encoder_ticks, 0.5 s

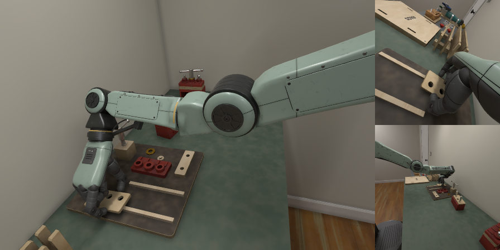R joints 4 59 32 38 -98 -88, 742 76 847, -12 1 -99, 1 100 1, 35, tips 21 19 135, 21 93 136, 8 52 90, -13 49 80. Torso joints 567. Base. Camera 398 342 1302, 31 -78 -54, -94 -32 -9
2094,2715,2417,2477,932,1048,35,21,19,135,21,93,136,8,52,90,-13,49,80,567,0,0,2048

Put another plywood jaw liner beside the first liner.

2094,2717,2414,2476,932,1047,27,21,25,131,22,87,132,8,52,87,-13,49,77,567,0,0,2048
